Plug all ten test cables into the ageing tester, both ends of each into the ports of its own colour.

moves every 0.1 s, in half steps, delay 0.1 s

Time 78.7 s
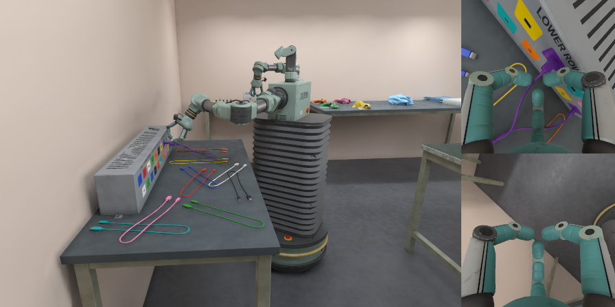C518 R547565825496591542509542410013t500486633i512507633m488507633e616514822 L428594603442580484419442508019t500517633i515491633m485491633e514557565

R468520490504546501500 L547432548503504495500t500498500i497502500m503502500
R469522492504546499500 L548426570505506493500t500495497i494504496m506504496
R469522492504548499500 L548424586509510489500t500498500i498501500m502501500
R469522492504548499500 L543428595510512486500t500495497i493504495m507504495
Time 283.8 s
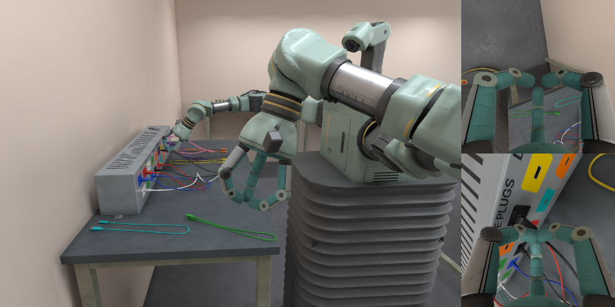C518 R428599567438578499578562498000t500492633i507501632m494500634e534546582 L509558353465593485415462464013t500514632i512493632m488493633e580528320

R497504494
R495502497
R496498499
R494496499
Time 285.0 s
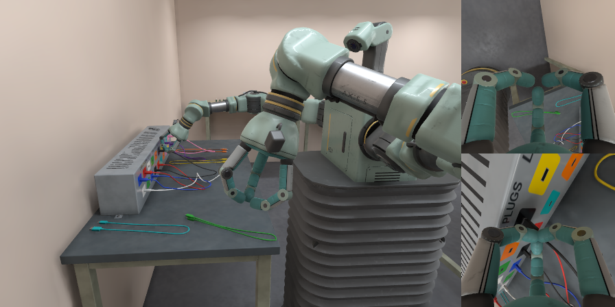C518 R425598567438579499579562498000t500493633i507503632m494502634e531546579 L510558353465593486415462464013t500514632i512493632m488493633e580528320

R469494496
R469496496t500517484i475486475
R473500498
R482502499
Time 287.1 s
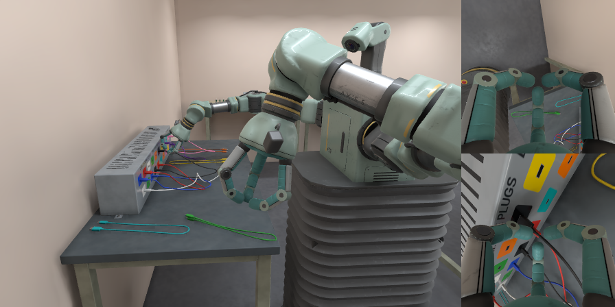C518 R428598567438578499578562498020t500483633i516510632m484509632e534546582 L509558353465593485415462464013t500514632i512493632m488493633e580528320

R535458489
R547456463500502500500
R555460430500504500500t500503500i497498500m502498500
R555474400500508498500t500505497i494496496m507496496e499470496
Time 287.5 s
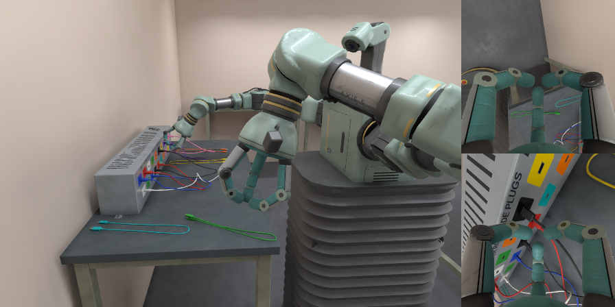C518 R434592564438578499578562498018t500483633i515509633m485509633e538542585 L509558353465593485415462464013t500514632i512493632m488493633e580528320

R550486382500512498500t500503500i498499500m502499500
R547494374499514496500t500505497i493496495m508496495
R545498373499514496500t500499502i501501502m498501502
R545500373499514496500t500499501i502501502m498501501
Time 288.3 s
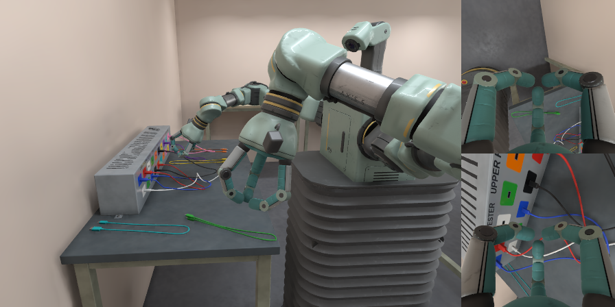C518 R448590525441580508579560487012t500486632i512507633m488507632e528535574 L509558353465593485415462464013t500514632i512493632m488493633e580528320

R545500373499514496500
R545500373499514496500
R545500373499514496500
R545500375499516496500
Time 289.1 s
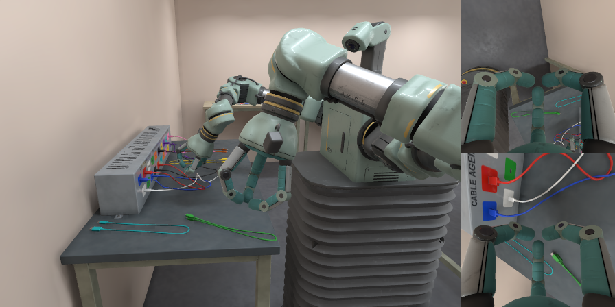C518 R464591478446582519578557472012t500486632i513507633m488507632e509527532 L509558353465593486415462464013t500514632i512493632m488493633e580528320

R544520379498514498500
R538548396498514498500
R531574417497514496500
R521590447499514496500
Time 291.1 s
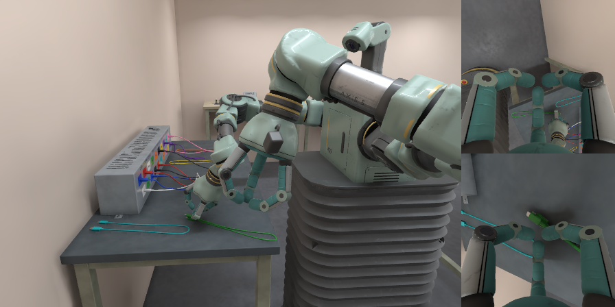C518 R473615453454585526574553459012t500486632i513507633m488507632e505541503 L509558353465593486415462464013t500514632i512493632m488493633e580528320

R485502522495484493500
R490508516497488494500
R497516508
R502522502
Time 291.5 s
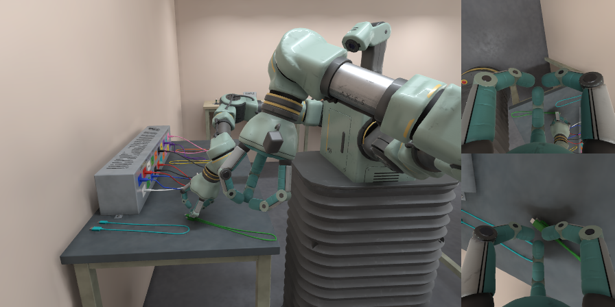C518 R470616456455587520579550465012t500486632i513507633m488507632e505542510 L509558353465593486415462464013t500514632i512493632m488493633e580528320

R502524502
R502520502
R500516502
R502510502
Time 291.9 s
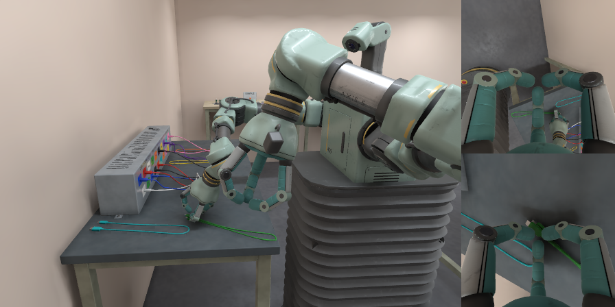C518 R470621456455587520580549465012t500486632i513507633m488507632e504545510 L509558353465593486415462463013t500514632i512493632m488493633e580528320

R502504502
hold
Rt500504500i496498500m503498500
Rt500505500m504498500
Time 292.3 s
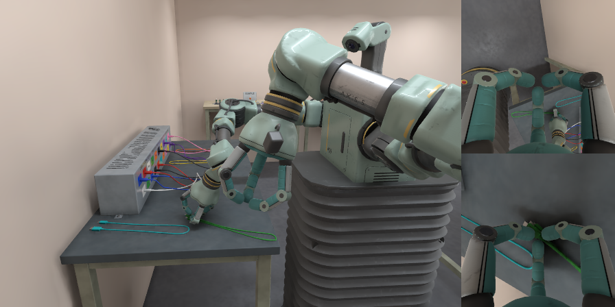C518 R470622456455587520580549465012t500486632i513507633m488507632e504546510 L509558353465593486415462464013t500514632i512493632m488493633e580528320

Rt500505500i495497500m504498500
Rt500505500i495497500m504498500
Rt500505500i499500500m500501500
R502498502t500505500
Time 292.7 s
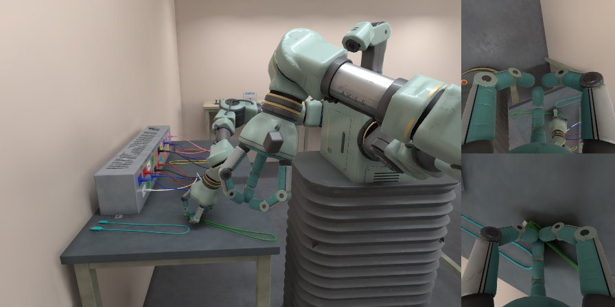C518 R470622456455587520580549465003t500492633i509505634m491505633e504546510 L509558353465593486415462464013t500514632i512493632m488493633e580528320

Rt500505495i490494491m510495492
Rt500511489i481489482m518489483
Rt500516484i475485473m525485475
R502498502t500516486i477487476m523487477
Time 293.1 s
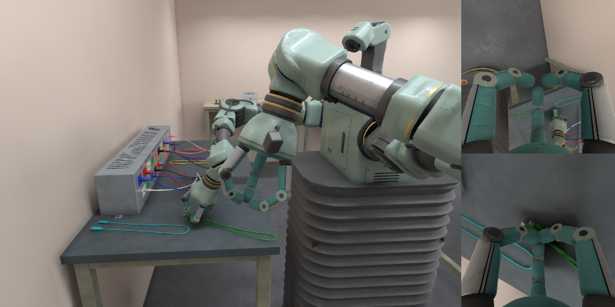C518 R470622456455587520580549465000t500495631i507503631m493504631e504546510 L509558353465593486415462464013t500514632i512493632m488493633e580528320

R504498501i477487477m522487478
R506498501
hold
hold
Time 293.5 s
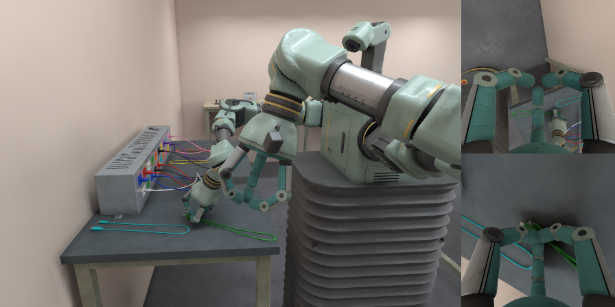C518 R470622456455587520580549465000t500494631i507503632m494503631e504546510 L509558353465593486415462464013t500514632i512493632m488493633e580528320

R502498502i476487476m522488477
hold
Rt500517486
hold
hold
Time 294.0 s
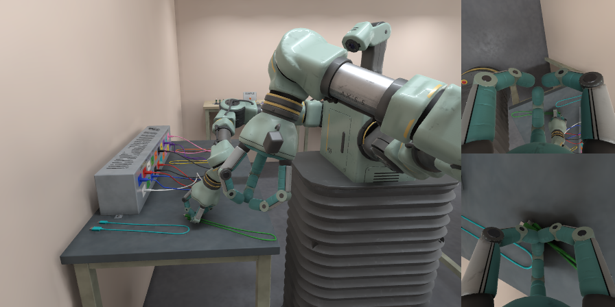C518 R470622456455587520580549465000t500494631i507503632m494503632e504546510 L509558353465593486415462464013t500514632i512493632m488493633e580528320

R502496502m523487476
R502494502
hold
R502492502t500517485i476487475
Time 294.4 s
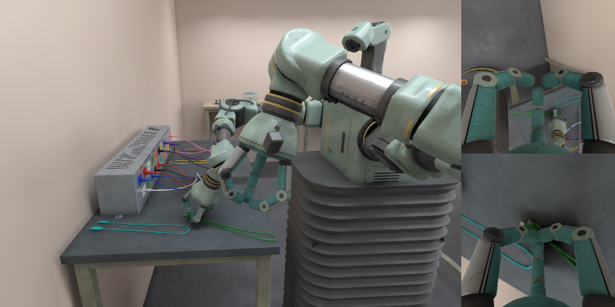C518 R470622456455587520580549465000t500494632i507503632m494503632e504546510 L509558353465593486415462464013t500514632i512493632m488493633e580528320

R502490502
R502488502
R500482502
R500474502
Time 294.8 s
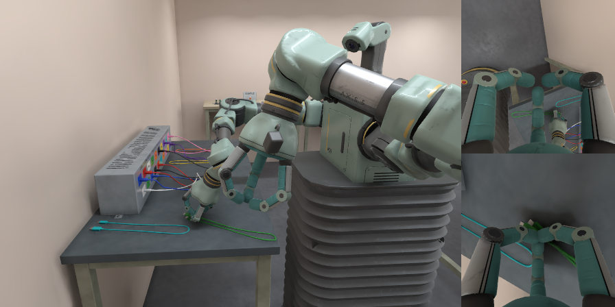C518 R471621455455587520580549465000t500494632i507503632m494503632e504545510 L509558353465593486415462464013t500514632i512493632m488493633e580528320

R500466502
R502464502
R502468502
R502474502
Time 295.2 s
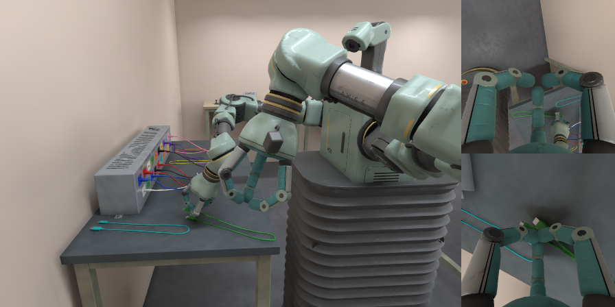C518 R470615455455587520580549465000t500494632i507503632m494503632e505541510 L509558353465593486415462464013t500514632i512493632m488493633e580528320

hold
R502490502
hold
hold
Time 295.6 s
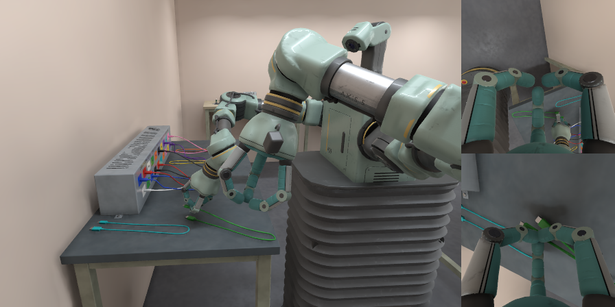C518 R470613455455587520580549465000t500494632i507503632m494503632e505540510 L509558353465593486415462464013t500514632i512493632m488493633e580528320

hold
R501476506500496500500
R500452512500494502500
R493422525500490502500
R487408540500488502500
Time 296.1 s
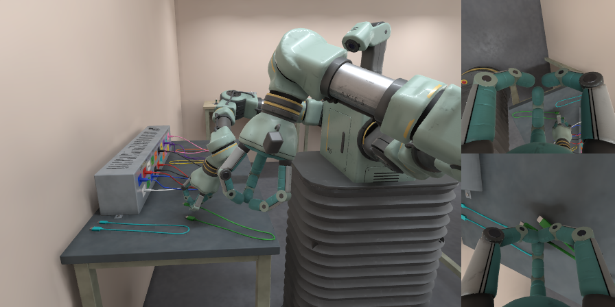C518 R470610456454587519580550467000t500494632i507503632m494503632e505538512 L509558353465593486415462464013t500514632i512493632m488493633e580528320

R475408564501486504500
R463422586501486504500
R452444604501486504500
R445464613500486502500
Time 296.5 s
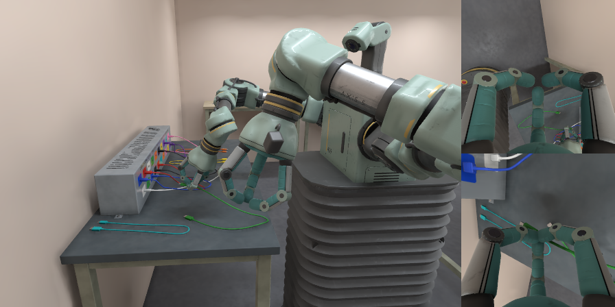C518 R465594467451586515582552474000t500494632i507503632m494503632e508527528 L509558353465593486415462464013t500514632i512493632m488493633e580528320

R442480617500486502500
R440492617501486504500
R440502617501486504500
R439514613501486504500
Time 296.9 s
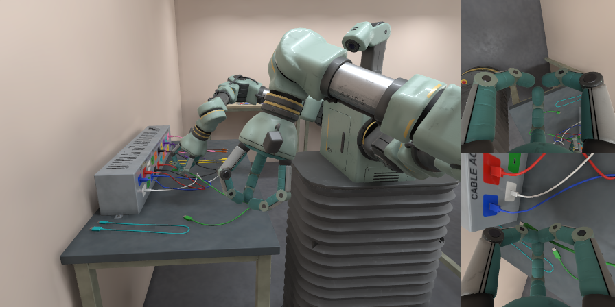C518 R456591484449585512583552480000t500494632i507503632m494503632e511527542 L509558353465593486415462464013t500514632i512493632m488493633e580528320

R436530608501486504500
R435548596501486506500
R441570569501486506500
R449582539501486504500
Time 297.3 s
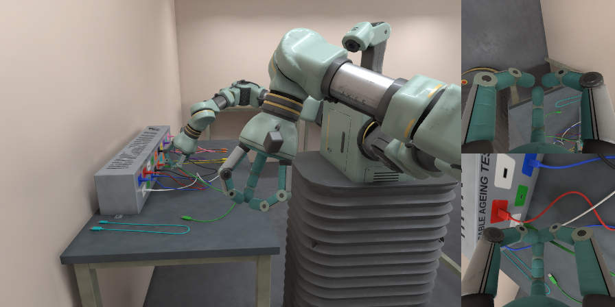C518 R444597504446584507583555488000t500494632i507503632m494503632e516536557 L509558353465593486415462464013t500514632i512493632m488493633e580528320

R456580516
R460564504
R464540499
R470520500
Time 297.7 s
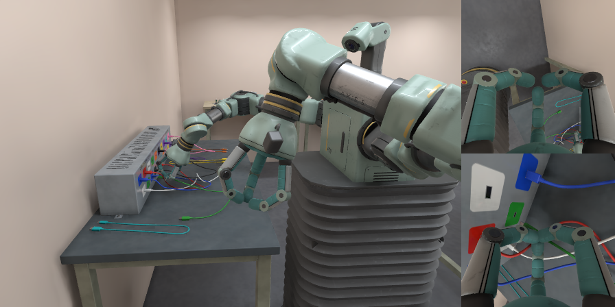C518 R435610507445583505583555493000t500494632i507503632m494503632e514546555 L509558353465593486415462464013t500514632i512493632m488493633e580528320

R480506501
hold
hold
hold
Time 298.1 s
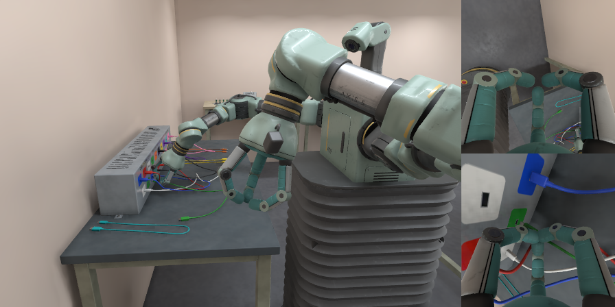C518 R432612507445583505583555493000t500494632i507503632m494503632e513547553 L509558353465593486415462464013t500514632i512493632m488493633e580528320

hold
R498498498
R494498499
R492498497
R492498497
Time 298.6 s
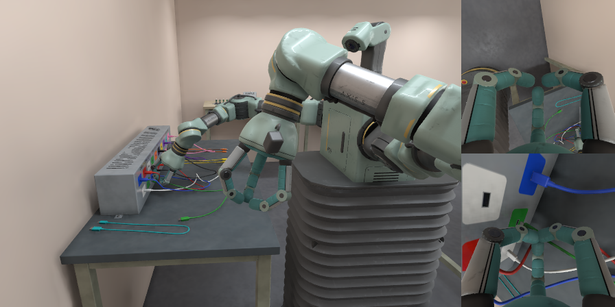C518 R431612507445583505583556493000t500494632i507503632m494503632e513547552 L509558353465593486415462464013t500514632i512493632m488493633e580528320

R494500497
R495502497
R495506497
R495506497
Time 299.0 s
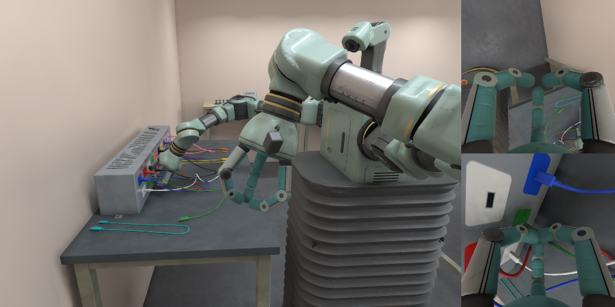C518 R430613506445583505583556493000t500494632i507503632m494503632e512548551 L509558353465593486415462464013t500514632i512493632m488493633e580528320

R496504499
R496500501
R494496501
R492494503
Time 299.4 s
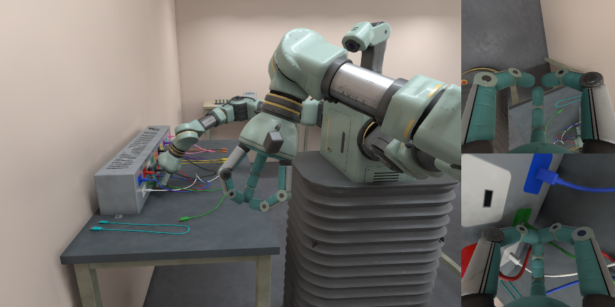C518 R429614505445583505583555493000t500495632i507503632m494503632e512548550 L509558353465593486415462464013t500514632i512493632m488493633e580528320

R490490503
R488490504500500502500t500517485
R486490502499500506500
R482494502499500510500
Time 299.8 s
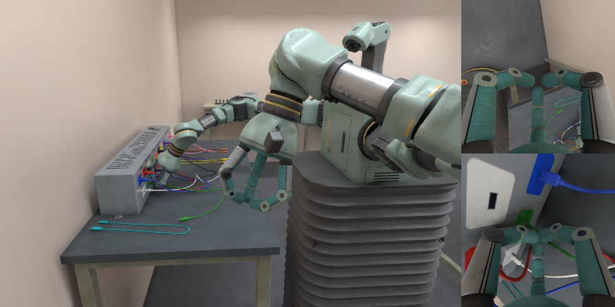C518 R428613505445583505583555492000t500495632i507503632m494504632e511548549 L509558353465593486415462464013t500514632i512493632m488493633e580528320

R480496503498500514500t500517485e502504500
R476496503500498514500
R474494504500498512500i475486474m523486475
R472492504
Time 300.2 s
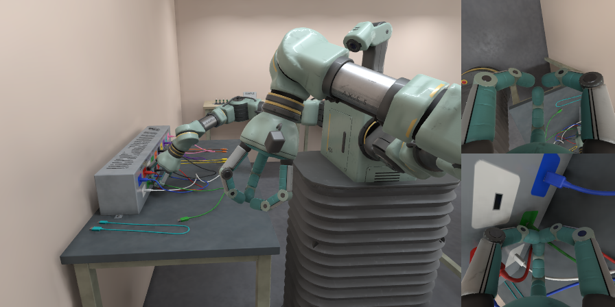C518 R427613505439579504579561492000t500496632i507504632m494505632e512549550 L510558353465593486415462464013t500514632i512493632m488493633e580528320

R472496504t500516485
R475500506m524485475
R482500504
R491500505
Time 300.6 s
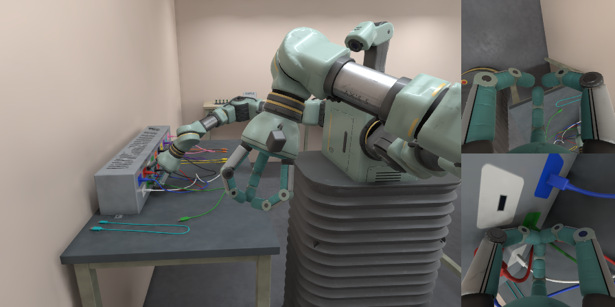C518 R426612505438578503578562493000t500498632i507506632m494506632e512549550 L510558353465593486415462464013t500514632i512493632m488493633e580528320

R499500504
R505502503
R505500503500502502500
Ri475484474
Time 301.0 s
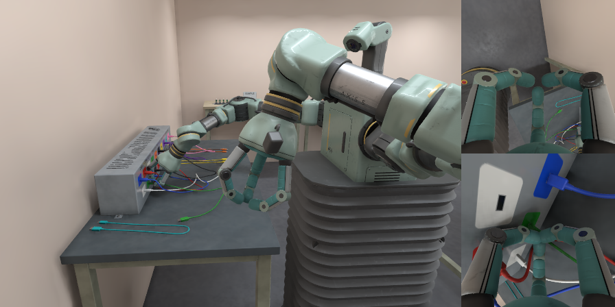C518 R427612505438578503578562493000t500497632i507505632m494506632e512549551 L509558353465593486415462464013t500514632i512493632m488493633e580528320

R500498502
hold
hold
R502500502i475485475
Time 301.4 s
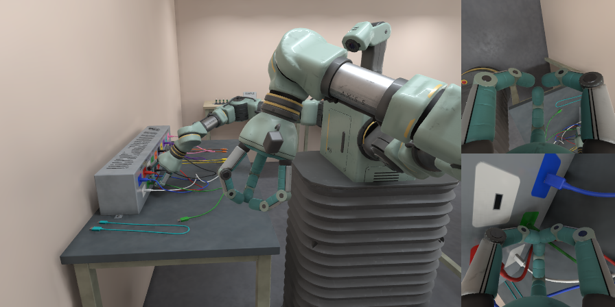C518 R427613505437578504577563492000t500497632i507505632m494505632e512549552 L509558353465593486415462464013t500514632i512493632m488493633e580528320

R506500501t500510490i482489483m517489483
R510502503t500497497i496497494m503497494
R512500502t500488501i507504500m493503500
R515500504t500488501i509506500m491505500
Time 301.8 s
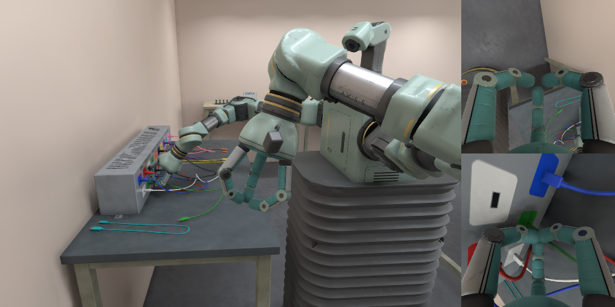C518 R428613506437578504577563492000t500493631i507503632m493504631e512549552 L509558353465593486415462464013t500514632i512493632m488493633e580528320

R519496503i509506502m490506502
R519488503i505503501m495503501
R517478504i501501501
R517460504
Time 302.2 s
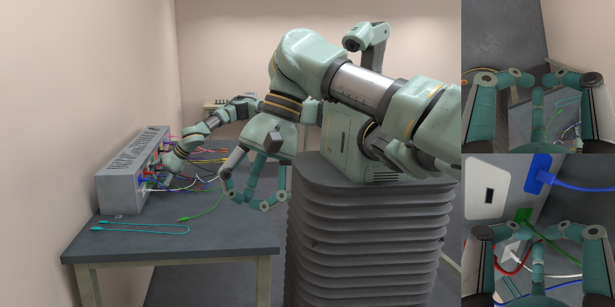C518 R430612506437578504577563492019t500483633i515509632m485509632e513548554 L509558353465593486415462464013t500514632i512493632m488493633e580528320

R521442503
R529424508500506500500
R539418519500516498500t500503500i498498500m503498500
R549426536500530498500t500505498i494496496m506497497
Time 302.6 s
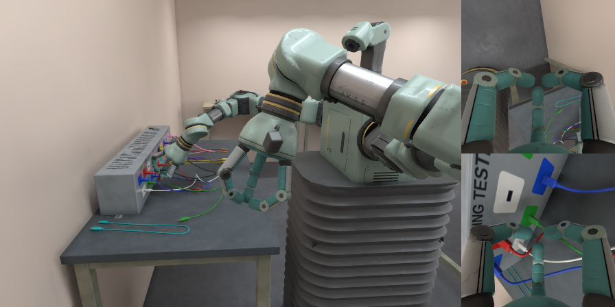C518 R434603506437578505577563491019t500483633i515509633m485509632e515543556 L509558353465593486415462464013t500514632i512493632m488493633e580528320

R557442549499540496500t500502500i498499500m502499501
R561464560499546496500t500505497i493496495m506496496
R562482568499546496500t500499501i501501502m499500502
R563498572499548496500
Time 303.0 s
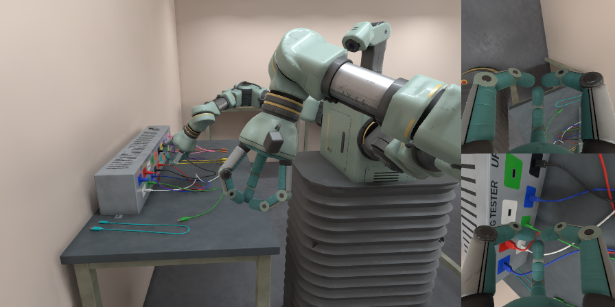C518 R443594515441579519574562473008t500488631i510506630m490506631e518534560 L509558353465593486415462464013t500514632i512493632m488493633e580528320

R561506572500548498500e517484522
R561510574500548498500i502501501
R561512574500548498500
R561512574499548496500
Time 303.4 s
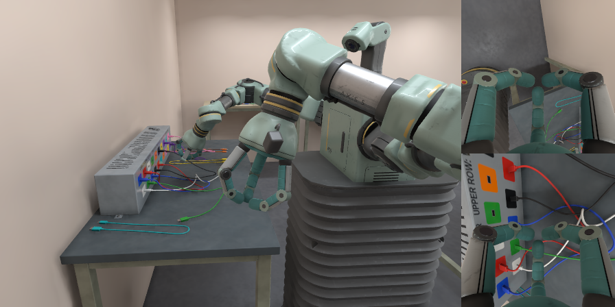C518 R455595529451580535563560451012t500485633i512507633m488507633e522531566 L509558353465593486415462464013t500514632i512493632m488493633e580528320

R559512575497548496500
R559512575497546496500
R559512577498546498500
R561512576500548498500
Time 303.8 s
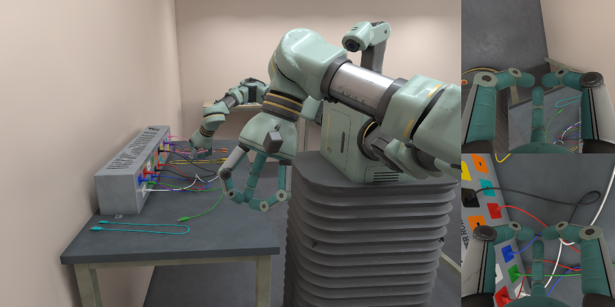C518 R464597541462581545550559436013t500485633i513507633m488507633e525531569 L509558353465593486415462464013t500514632i512493632m488493633e580528320

R561510576500548498500
R559510575497548496500
R559512575497548496500
R559512575498548498500
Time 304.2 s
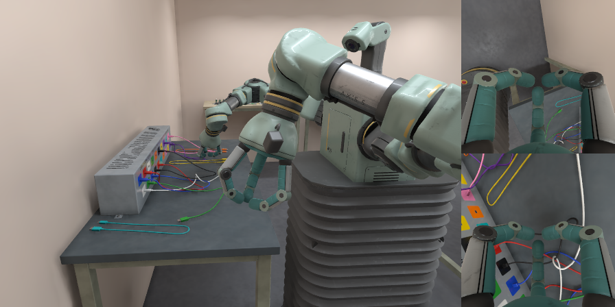C518 R475600554477582553531557424013t500485633i513507633m488507633e530532575 L509558353465593486415462464013t500514632i512493632m488493633e580528320

R559512577498548498500
R559512577498546498500
R559516575498546498500
R554522571498546500500
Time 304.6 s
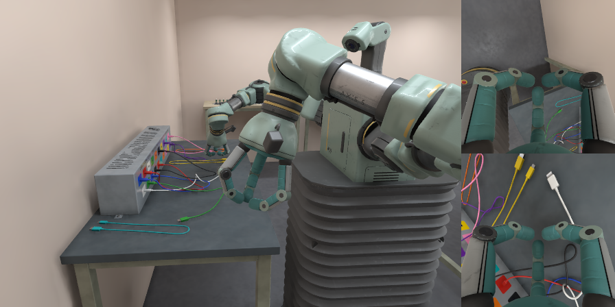C518 R486603568495583556506556417013t500485633i513507633m488507633e537534583 L509558353465593486415462464013t500514632i512493632m488493633e580528320

R549528564498548500500
R540536553496548501500
R530542538496546501500
R517546524498536500500
